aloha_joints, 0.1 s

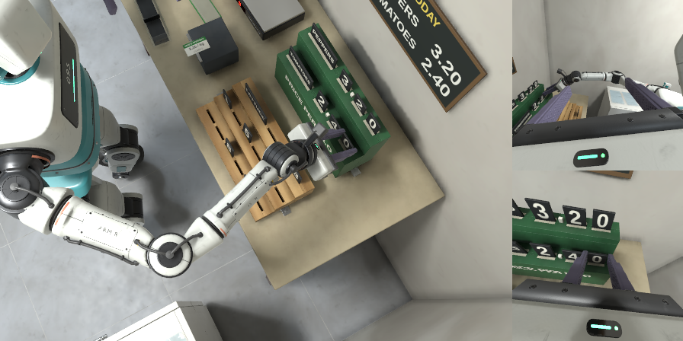R joints 81 33 -85 72 61 -41 -152, 750 -147 174, 72 28 -64, 36 -93 0, 47. L joints 61 56 -9 133 -66 62 27, 336 80 516, 30 -93 -20, -87 -36 35, 128. Torso joints 391. Base. Camera 460 -500 1312, 5 26 -96, 99 -13 2
[1.064, 0.983, -0.150, 2.320, -1.160, 1.088, 0.475, 1.00, 1.408, 0.570, -1.477, 1.254, 1.068, -0.712, -2.646, 0.37, 0.391, 0.000, 0.000, 0.000]

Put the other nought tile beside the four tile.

[1.063, 0.982, -0.149, 2.320, -1.160, 1.088, 0.474, 1.00, 1.423, 0.618, -1.471, 1.335, 1.058, -0.746, -2.613, 0.46, 0.391, 0.000, 0.000, 0.000]
